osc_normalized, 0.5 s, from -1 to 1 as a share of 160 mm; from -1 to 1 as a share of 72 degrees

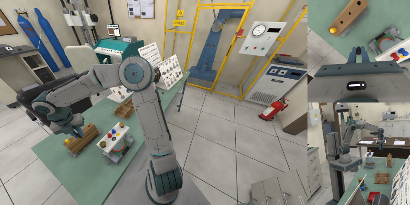R 449 247 1053, 1 -1 -100, -17 -99 0, 14. Base. Camera -8 101 1528, 61 -44 -66, -59 -81 0

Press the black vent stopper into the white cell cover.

[-0.401, -0.451, 0.151, 0.002, -0.002, 0.032, 0.99, 0.000, 0.000, 0.000]
